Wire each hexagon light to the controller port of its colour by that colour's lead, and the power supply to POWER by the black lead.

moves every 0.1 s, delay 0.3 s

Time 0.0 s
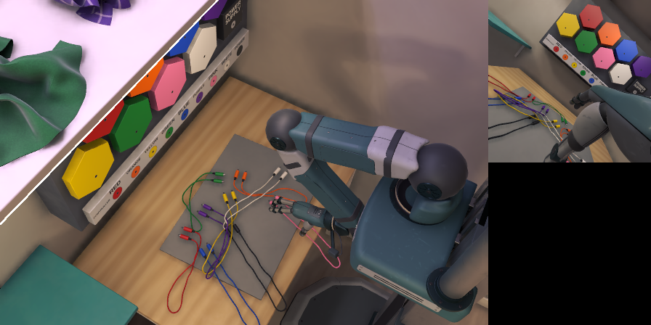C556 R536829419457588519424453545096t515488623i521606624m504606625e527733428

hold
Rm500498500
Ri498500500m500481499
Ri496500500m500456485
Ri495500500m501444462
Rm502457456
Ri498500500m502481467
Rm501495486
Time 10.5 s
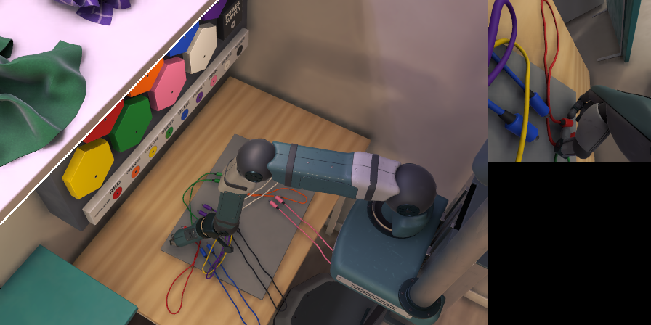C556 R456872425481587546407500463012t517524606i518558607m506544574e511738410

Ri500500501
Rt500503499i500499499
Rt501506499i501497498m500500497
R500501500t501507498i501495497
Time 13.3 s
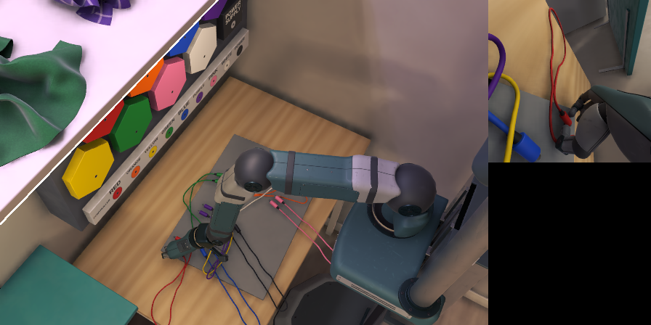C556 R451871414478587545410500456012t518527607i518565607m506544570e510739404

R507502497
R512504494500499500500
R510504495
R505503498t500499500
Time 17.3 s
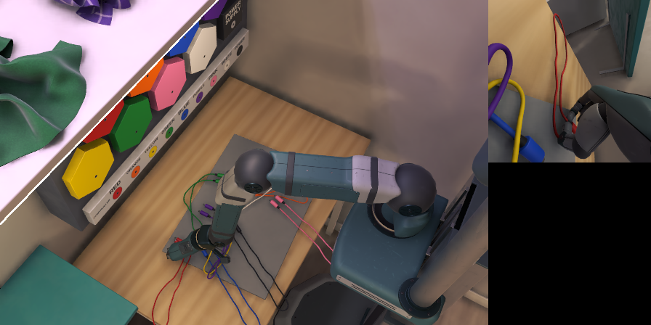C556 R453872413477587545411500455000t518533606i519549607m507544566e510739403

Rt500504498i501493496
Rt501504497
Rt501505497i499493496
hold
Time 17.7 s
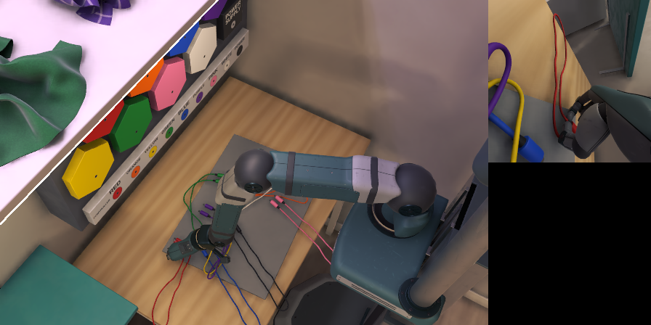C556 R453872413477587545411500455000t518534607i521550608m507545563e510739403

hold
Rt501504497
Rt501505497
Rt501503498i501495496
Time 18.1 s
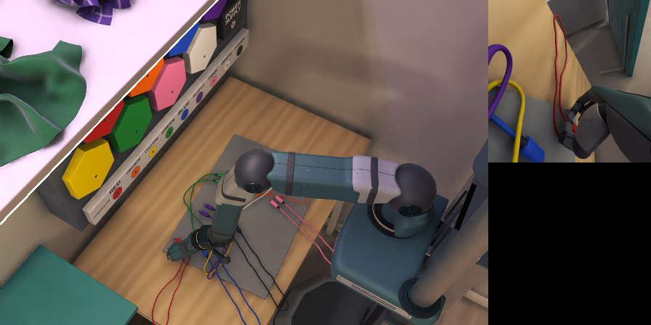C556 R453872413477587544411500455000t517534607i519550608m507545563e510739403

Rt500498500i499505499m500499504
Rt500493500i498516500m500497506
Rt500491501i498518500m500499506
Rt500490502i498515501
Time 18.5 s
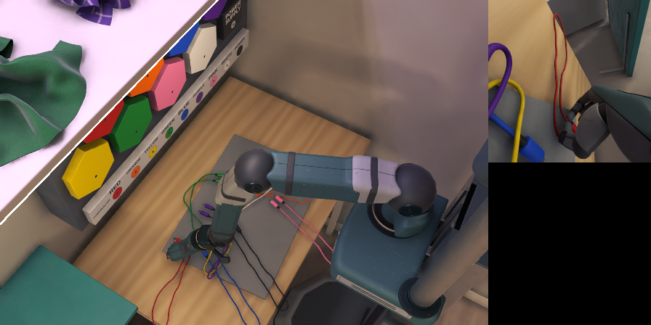C556 R453872413477587545411500455000t517534607i519550608m507545563e510739403

Rt500492501m500501506
Rt500494499i500502500
hold
Rt500499499
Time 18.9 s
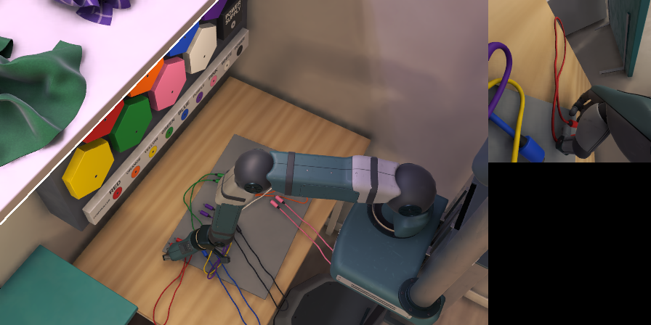C556 R453872413477587545411500455014t517526607i517567607m507543569e510739403

Rt500502500i500498500
Rt500505500i500496499m500500498
Rt500507499i501494498m500500497
Rt500502500i500502500m499500500
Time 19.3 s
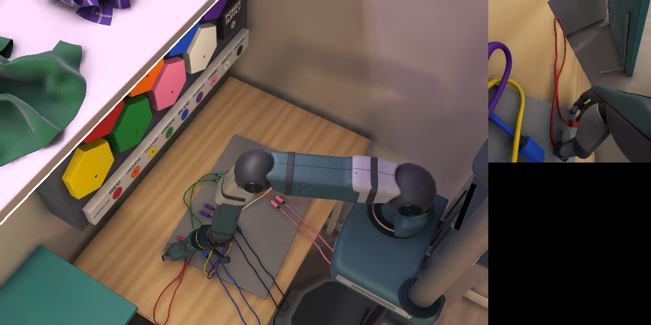C556 R453872413477587545411500455021t517521606i517569608m507544574e510739403

R500495500
R500487500t500498501m500500502
R501480501
R502477502
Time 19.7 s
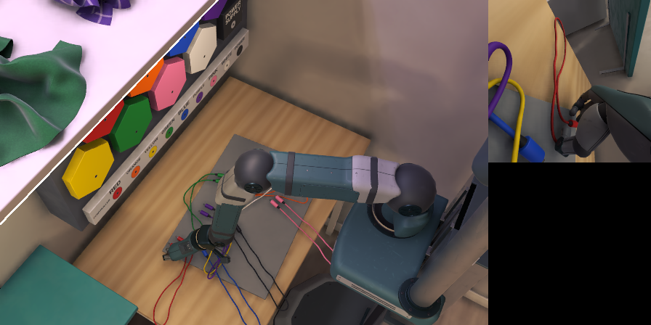C556 R453872413477587545411500455013t517526606i518565606m506544572e510739403

R502481502
hold
hold
R500500501
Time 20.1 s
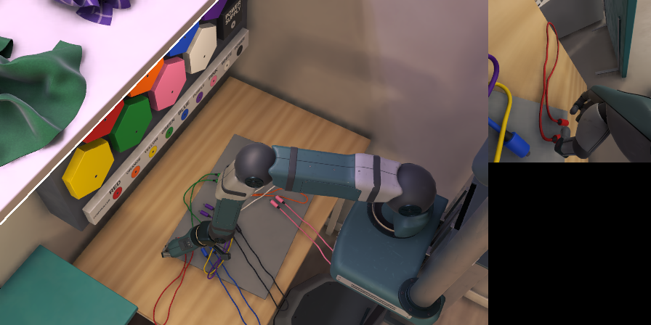C556 R453865413477587545411500455017t517525607i517570607m506544574e510731403

hold
hold
R495495500499501502500t499494500i499506500
R490489499498502505500t498487507i498516511
R485483497497503507500t499484515i499516518
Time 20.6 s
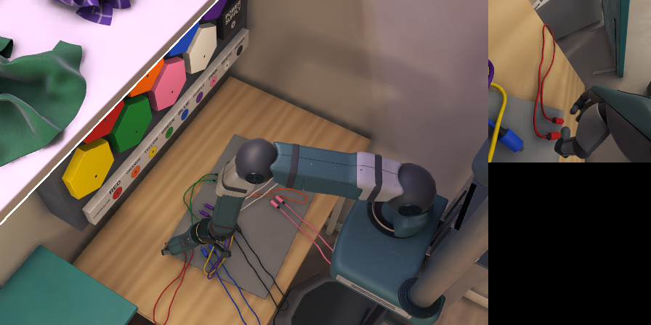C556 R453862414478587545411500455017t517525607i517570607m506544574e510729404

R483482497496504508500t499484516
R487493498497503507500t502490511i500506507
R493505499t501496504
R497507500t500499501
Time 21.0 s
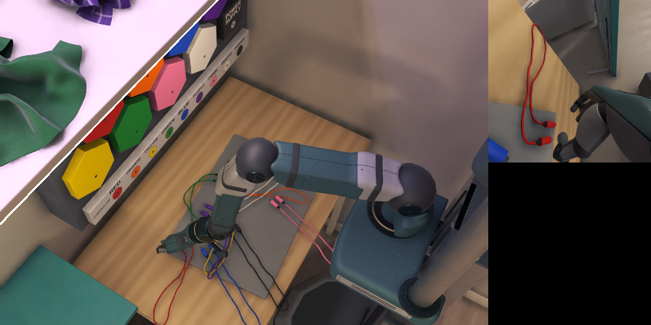C556 R450858413474586543410493458035t516514614i515584618m506544574e510727403

R500503500500500501500
hold
Rt499499500
R500501499
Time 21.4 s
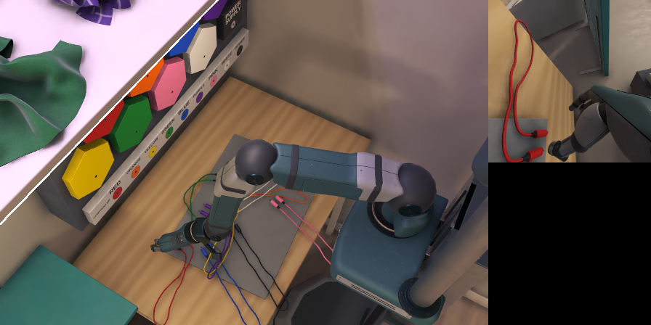C556 R445858412469586541409487460047t517504624i515590625m506544574e510729403

R499508497
R499514496
R499515497500500499500
R500513498
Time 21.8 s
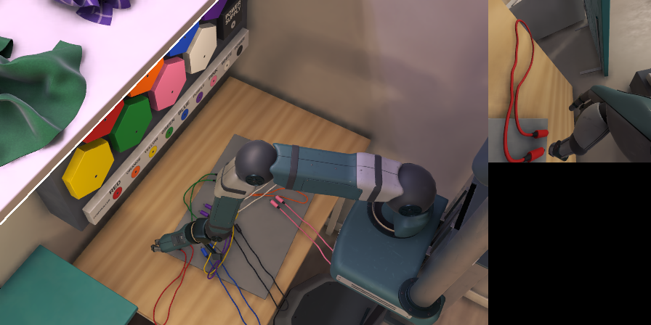C556 R446858412469586541409486460048t515503624i515590625m506544574e510730403

R501511499500500500500
R500509500
R500506501
R501502503
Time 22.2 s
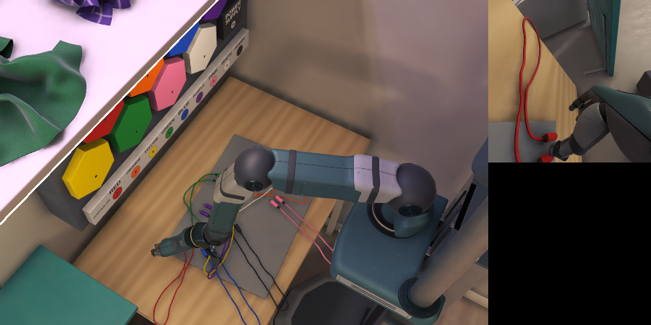C556 R445864411469586541409486460048t515503624i515590625m506544574e510735402

R503500508500502500500
R506500512500503500500
R507500514500503500500
R506499514500503500500t501501499i500497496
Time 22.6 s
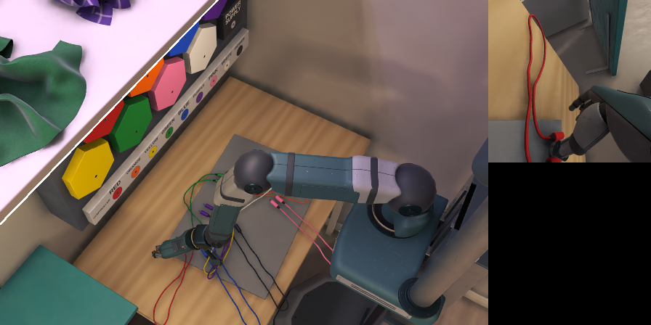C556 R445866411469586541409486460048t515503624i515590625m506544574e509738402

R504500508501501499500t501508493i500488482
R502501502501499497500t501512484i501489483
R501502499502498496500t500510484i501491487
R501502498502498497500t500508488i501491496
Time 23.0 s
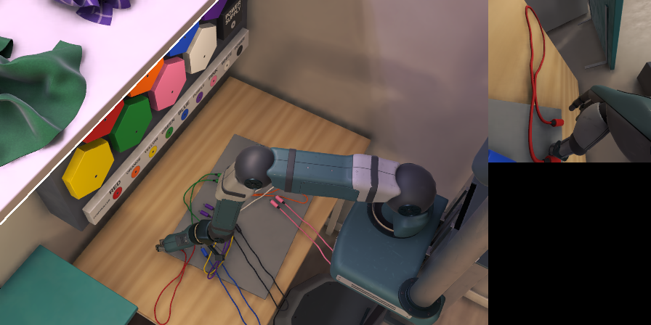C556 R448866417471586542408486464047t515504624i515589625m506544574e510738406

R501502498501498497500t501510495i501491499
R501503498501498496500t501509498i501495500
R501503498502498496500t500504499i500497500
R501504498502498497500
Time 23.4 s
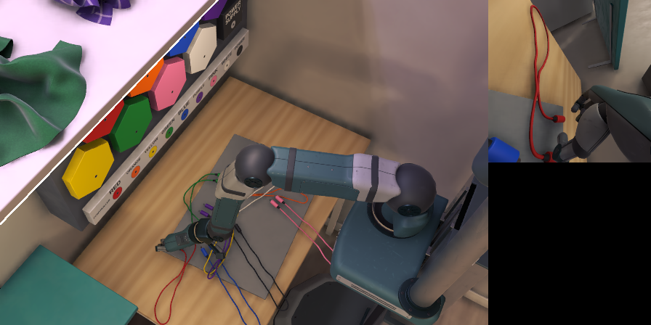C556 R449867417473586543408491462027t516516608i516575608m506544574e510737406

R501504498501498497500t500499500
R501504498501498496500t500502500
R501504498t500500499i500498499
R500504499t500502500i500499500
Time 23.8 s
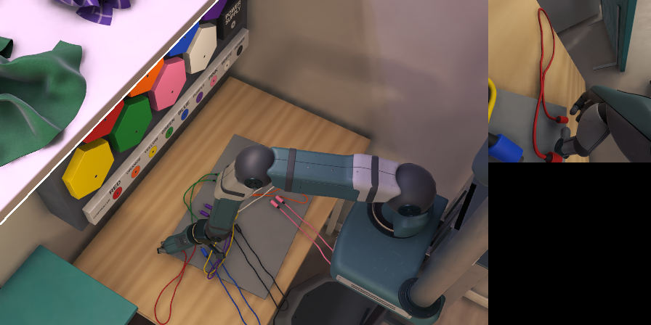C556 R449868416476586544409496458017t517524606i517568608m506544574e510737405

R500504500i500498500
R500504500i500501501
R500505500i500501500
R500505500
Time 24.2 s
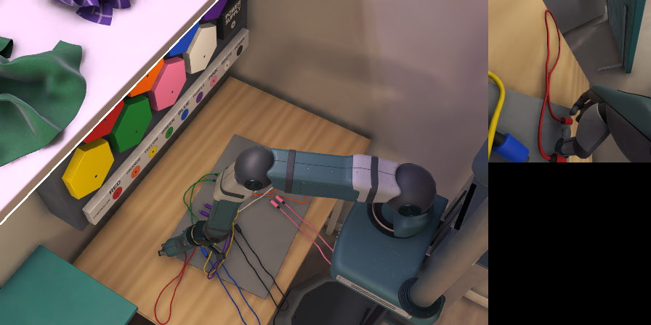C556 R450870416479587545410500457016t517525606i517567607m506544574e510738405

hold
R501502500
Rt501500500
Ri500501501
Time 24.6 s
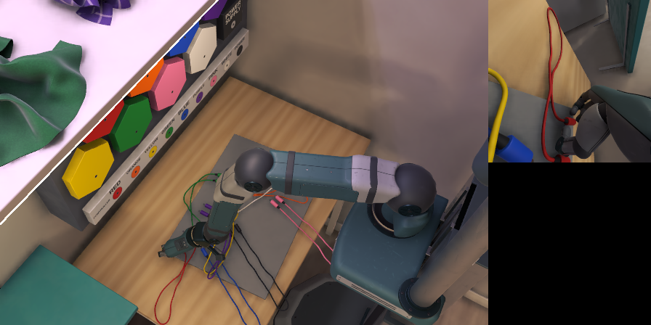C556 R449872416478587545410500457014t517526606i517567607m506544574e510740405

hold
hold
R499501502
R499500503t501504500i500496501
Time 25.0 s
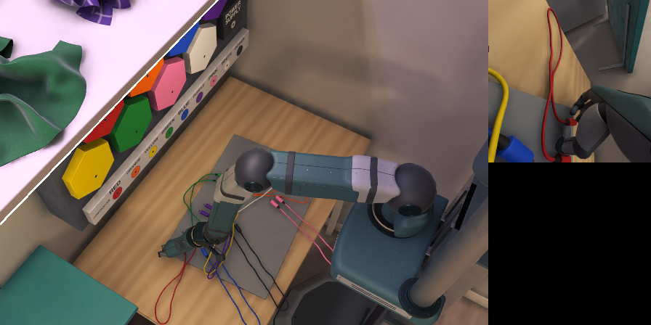C556 R449872416478587545410500457014t517526606i517567607m506544574e510740404

hold
Rt500504500i500496500
R500501501t500503500i501495500
Ri501495500
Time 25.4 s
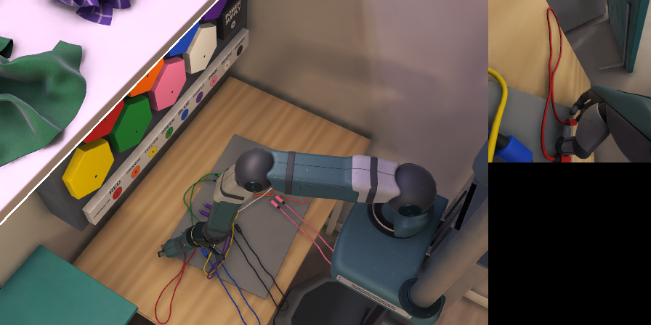C556 R449872416478587545410500457013t517527606i517567607m506544574e510740405

Rt500502500
Rt500502500i500496500
Rt500503500i500496500
Rt500498500i500498501
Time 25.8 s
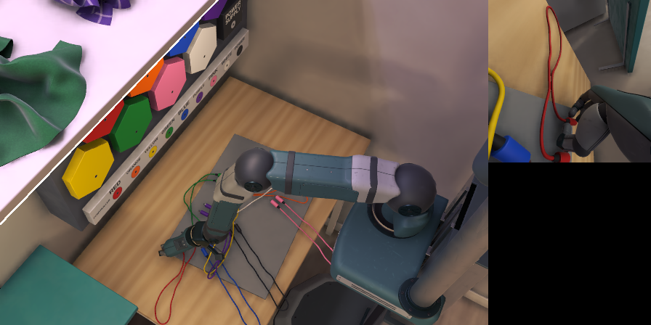C556 R449872416478587545410500457006t518531606i518561607m506544574e510740405

Rt500501499i500499499m500500499
Rt501504498i501496498m500500497
Rt501509496i501493496
Rm500500497
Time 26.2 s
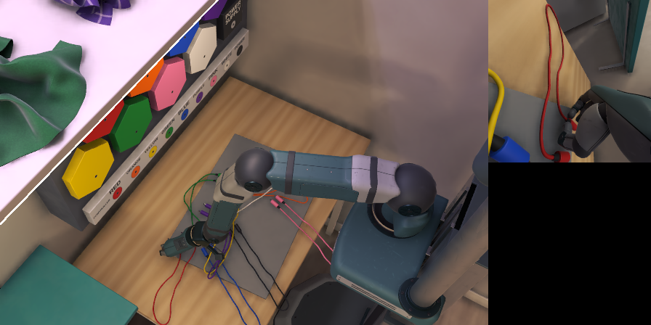C556 R449872416478587545410500457003t517533606i518558607m506544574e510740405

Rt501506498i501494498m500500497
Rt500502500i500498500m500500497
Rt500501501i500499501m500500497
Rm500500497
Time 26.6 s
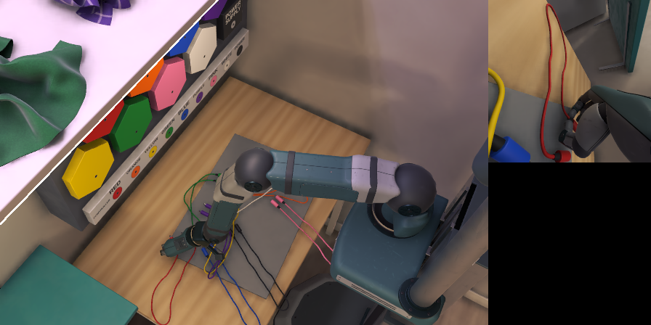C556 R449872416479587545410500457000t518537604i519555605m507544571e510740405

Rt500502500i500498500m500500497
Rt500504499i500497499m500500497
Rt501505498i501496498m500500497
R497500496500499500500t501506497i501494498m500501498
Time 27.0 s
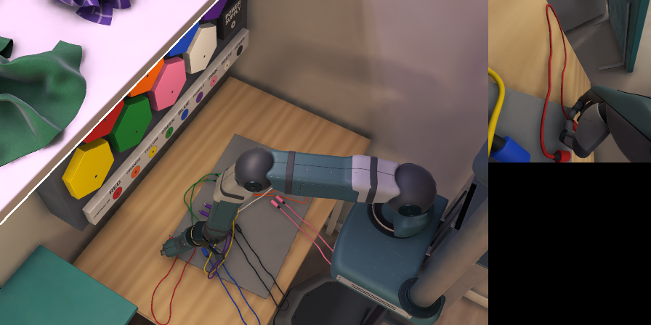C556 R449872416479587545410500457000t518536605i519555607m507544567e510740405

R493499490500498500500t501507497i501494497m500501498
R494499491500498500500t501505498i501496498
Rt500503499i500497499
hold
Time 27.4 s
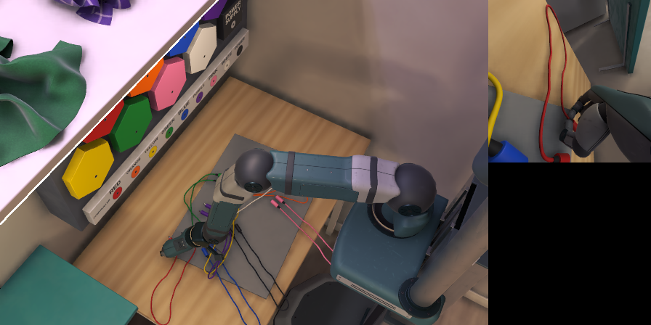C556 R448872415478587545410500456000t518537606i519554607m507544564e510740404

Rm500500501
R500500499
Rt500502499i500499499m500500502
Rt500496500i499505500m500500504
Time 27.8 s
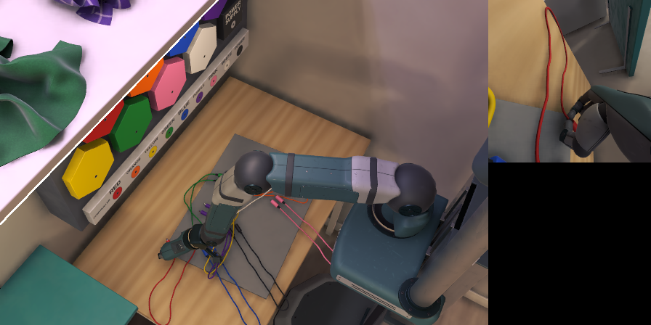C556 R447872413478587544411500455000t517537606i519554607m507545563e510740403

Rt500491501i499511500m500499508
Rt500490500i498512500m500499505
hold
Rt500497500m499500504
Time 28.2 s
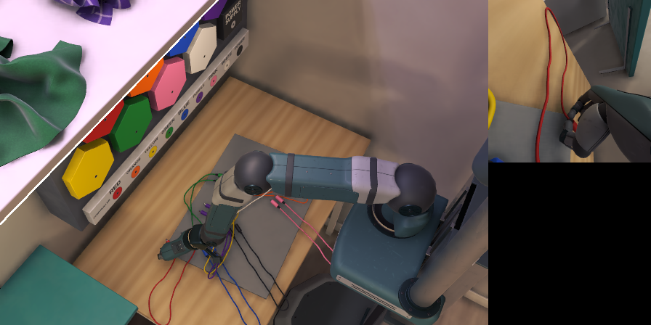C556 R447872413478587544411500455000t517536606i519556607m507545565e509740403

Ri500501500
hold
R496500502
R492501505
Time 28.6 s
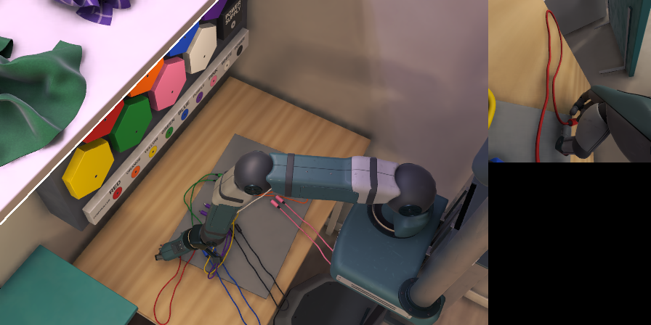C556 R447872413478587544411500455013t517527606i517567608m506543572e509740403

R493502505500501500500
hold
hold
hold
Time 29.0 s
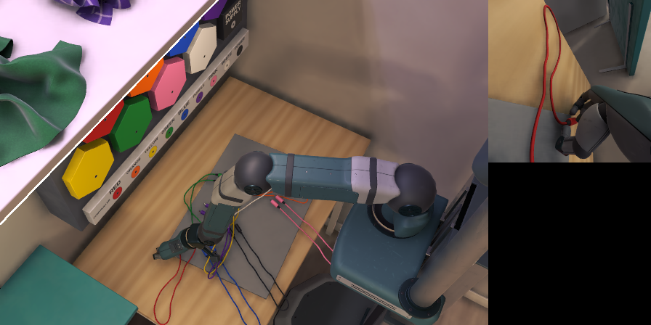C556 R445872414478587545411500455013t517527606i517567608m506544574e510741403

hold
hold
R497500502
R493500504t501505500i500495500
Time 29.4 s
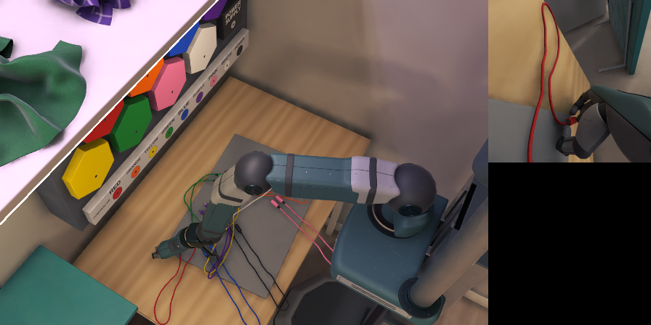C556 R445872415478587544410500456013t517527606i517567608m506544574e510741404

hold
Ri500499500
Ri500502500
Ri500502500
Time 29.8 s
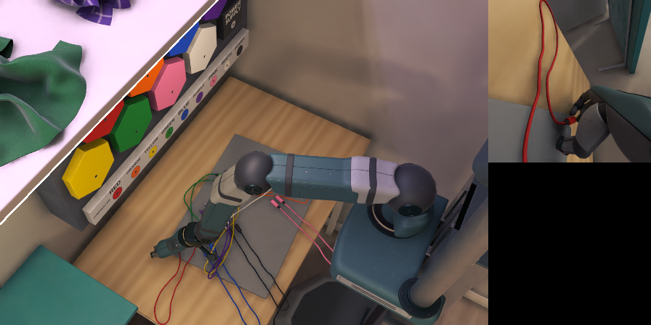C556 R443872415478587545410500456011t517529606i517566608m506544574e510742404

Rt500501500
Rt500502501
hold
hold
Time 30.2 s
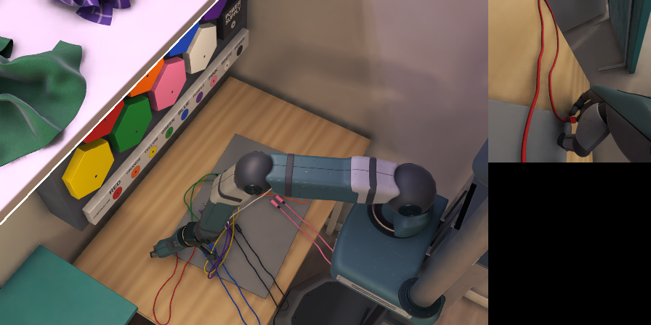C556 R443872416478587545410500456008t517532606i518567608m506544574e510742404

Rt501502500
hold
hold
Rt500498499i500498499
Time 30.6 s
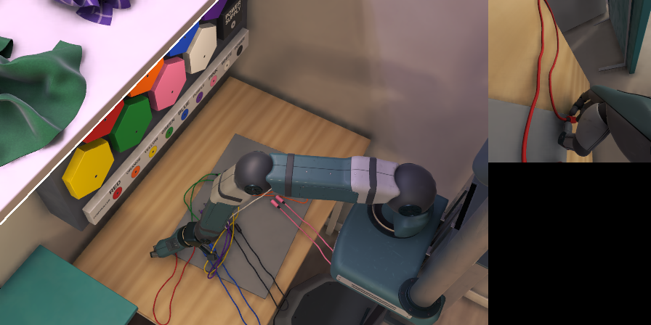C556 R443872416478587545410500456006t517534606i518567608m506544574e510742404

Rt501500499i501496498m500500498
Rm501500497
Ri500497499
Ri500498500m500500497
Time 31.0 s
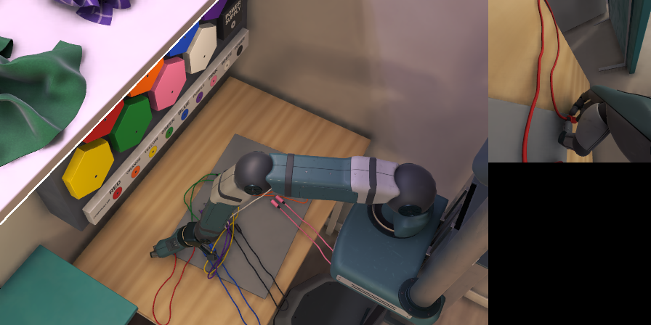C556 R443872415478587545410500456006t517534606i518566608m506544574e510742404

Rt500501500i500498500m500500497
Rt500502500i500498500m500500497
Ri500498500m500500497
Ri500498500m500500497
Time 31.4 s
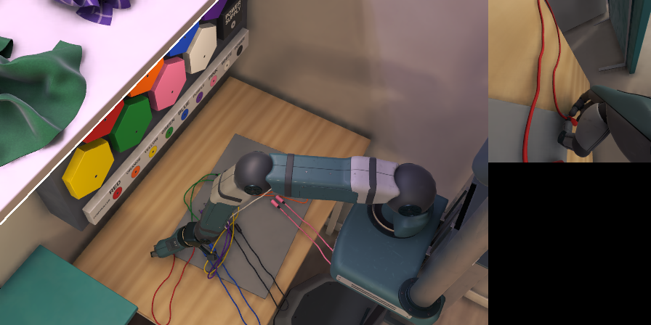C556 R443872416478587545410500456004t518534605i518563606m507544571e510742404

Rt500502499m500500497
Rt500503499i500498499m500500497
Ri500497499
Rm500501498
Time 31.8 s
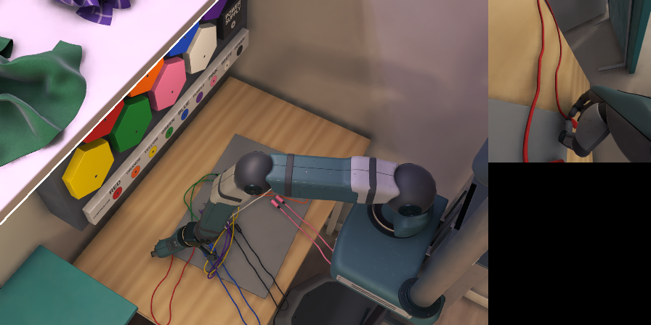C556 R443872415478587545410500456002t518536605i518561607m506544566e510742404

Rt500502499
Rt500503499
R501500500i500497499
R506499498
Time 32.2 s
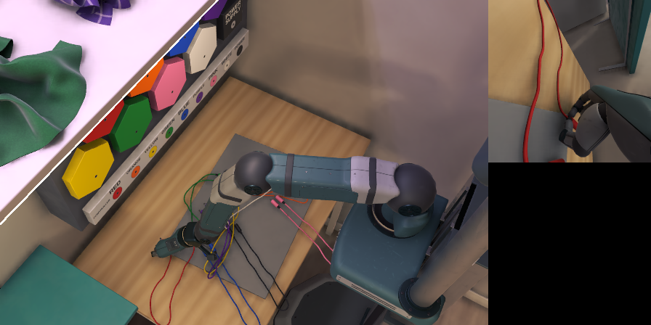C556 R443872416478587545410500456000t518537605i518560606m506544563e510742404

R510499497t501503499
R507499498
Rt501502499
Ri500498499
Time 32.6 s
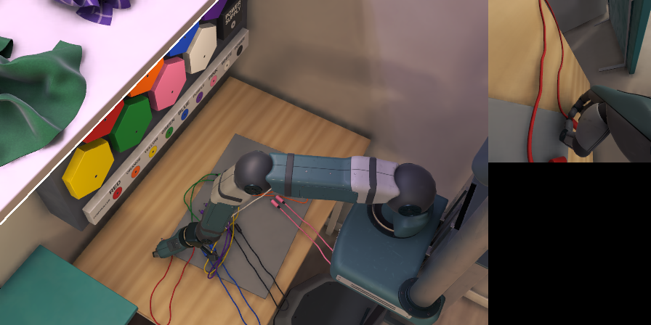C556 R445872415478587545410500456000t517537605i518560607m506545563e510742404

hold
Ri500499500
Rt500501500
Rt500498500i500502500
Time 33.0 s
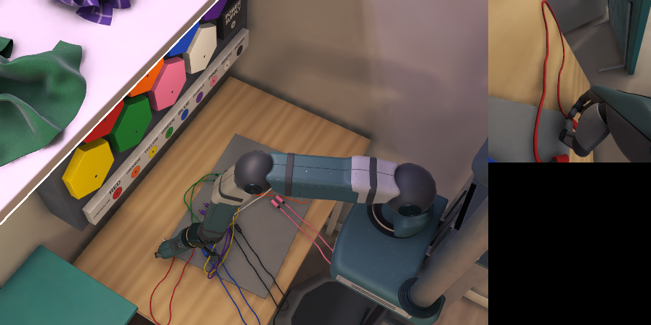C556 R446872415478587544410500456000t518537605i518560607m506545563e510741404

Rt500496502i500504500
Rt499492501i499507500m500500501
Rt499490502i499507500m500499505
Rt499490501i499504500m500498507
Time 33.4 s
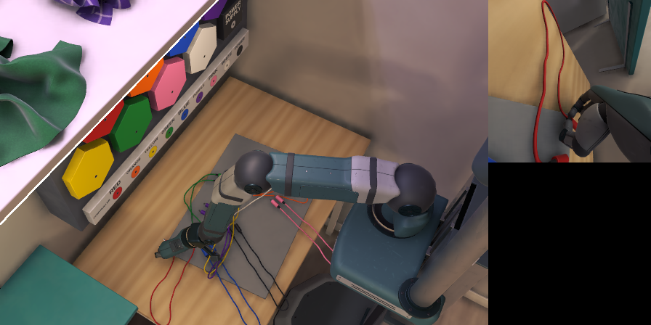C556 R446872415478587545410500456001t518537606i518560607m506545563e510741404

Rt500495500m500498508
Rt500497499m500500506
Ri500500501m500501504
hold
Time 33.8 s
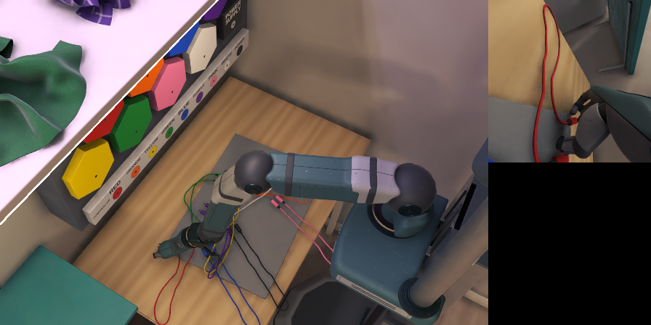C556 R446872415478587545410500456013t517527607i517568607m506544567e510741404

Rt500501500
Rt500501500m500500501
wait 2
R500493500
R501486501
R507484506500501500500
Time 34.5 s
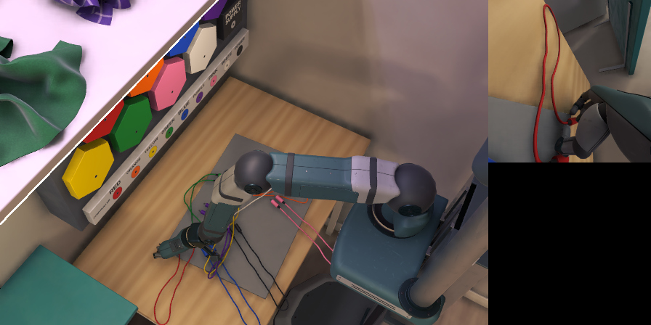C556 R446872415478587545410500456015t517526606i517568608m506544574e510741404

R514487512500503500500
R518490516500504500500
R519492518500504500500
R518494516500504500500
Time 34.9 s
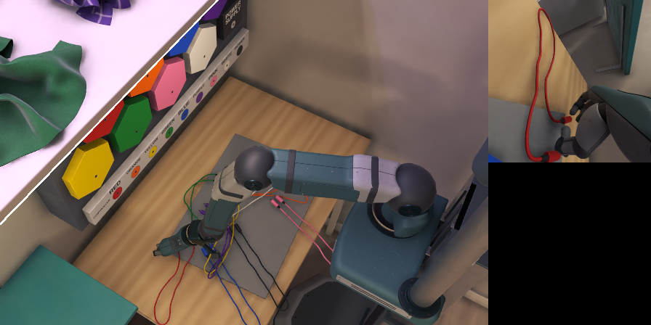C556 R446868415478587545410500456015t517526606i517568608m506544574e510736404

R515495514500503500500
R509497509
hold
hold
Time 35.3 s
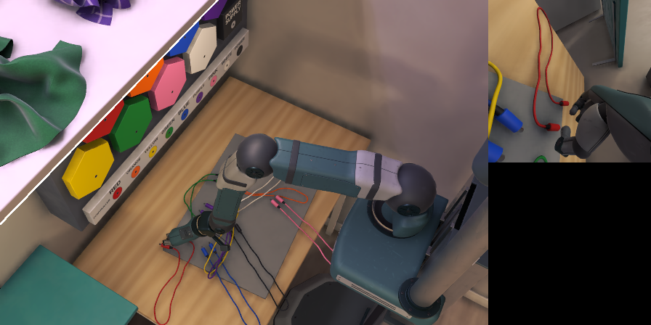C556 R454864421480587546408500461015t517526606i517568608m506544574e511731409

hold
R498509500
R497517499
R497518499
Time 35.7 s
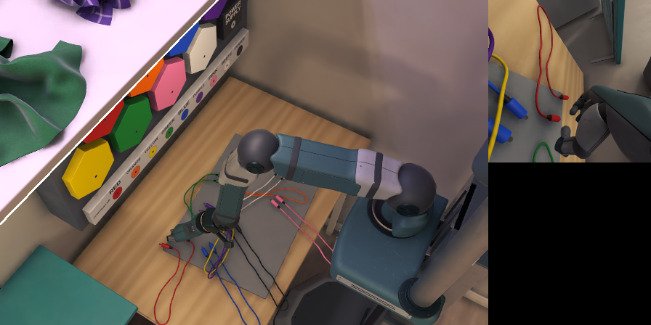C556 R457863424481587546407500463015t517526606i517568608m506544574e511729410

R499515499
R500513499
R500509500
R500505500
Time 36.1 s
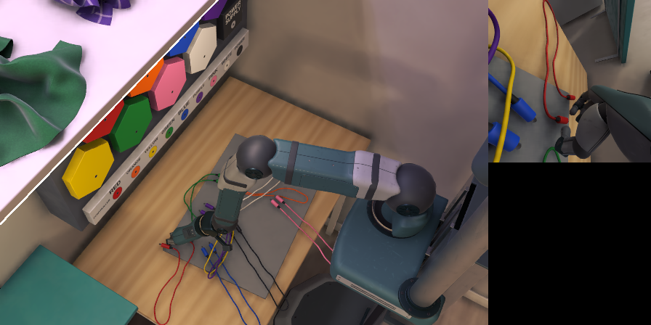C556 R456868424481587546407500463015t517526606i517568608m506544574e511735410

hold
hold
hold
hold
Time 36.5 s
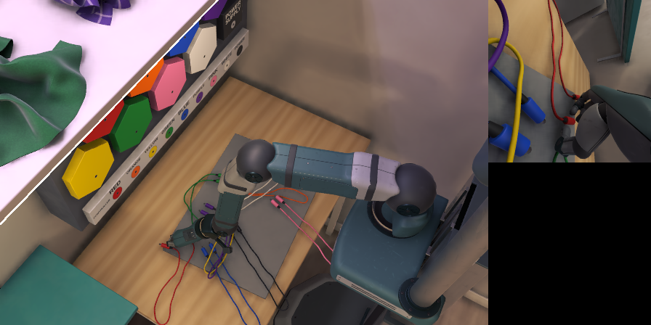C556 R456872424481587546407499463015t517526606i517568607m506544574e511739410

Rt500502500i500498500
Rt500505500i500495500
hold
Ri500496500
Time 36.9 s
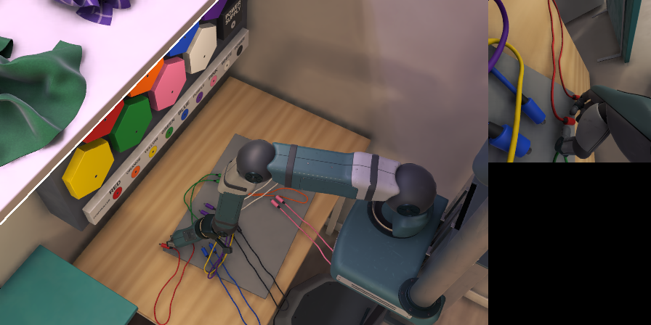C556 R456872424481587546407499463015t517526606i517567607m506544574e511739410

Ri500496500
Rt500502500i500496501
Rt500497500i500496501
Ri500496500
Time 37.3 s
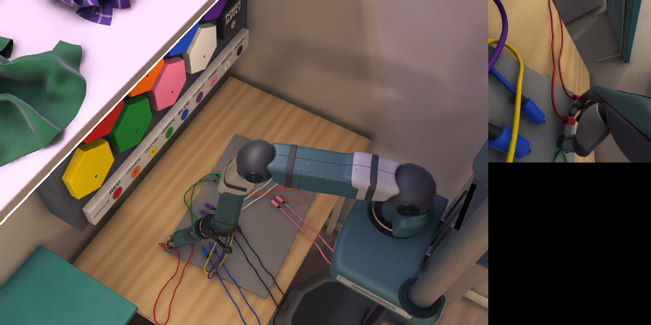C556 R455872424481587546407499463008t517530606i518563607m506544574e511739410

Ri500495500
hold
Ri500496500
Ri500496501
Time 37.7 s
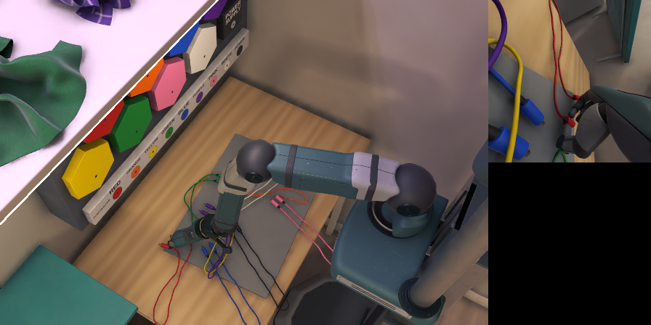C556 R455872424481587546407499463008t517528606i518559607m506544574e511739410

hold
Rt500502500i500499500
Rt501506498i501497498m500500497
Rt501509497i501495496
